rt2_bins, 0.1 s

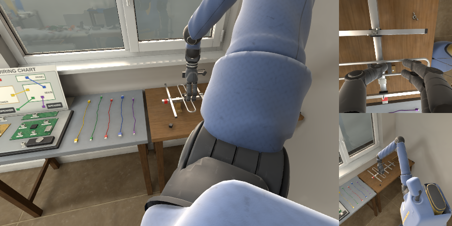R 342 -841 119, -4 7 -100, -52 85 8, 36, tips 0 -32 177, 15 27 178, -15 26 178. Base. Head -63 40. Camera 90 -85 654, 35 -68 -64, -89 -45 0

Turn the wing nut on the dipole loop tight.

0 133 132 128 128 128 126 204 128 129 128 128 128 128 128 128 128 128 128 128 128 128
